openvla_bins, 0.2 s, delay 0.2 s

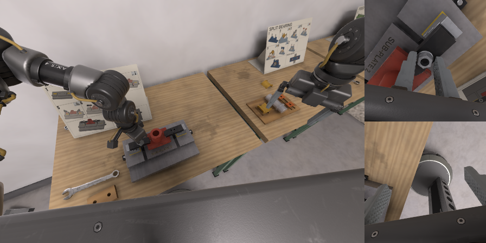R 337 -29 414, 0 56 83, 84 46 -31, 110. L -191 83 578, -1 55 83, -79 -51 33, 26. Base. Camera 640, 0 -56 -83

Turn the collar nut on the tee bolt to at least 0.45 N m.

128 128 128 128 128 128 255 128 127 128 128 128 128 0 128 128 128
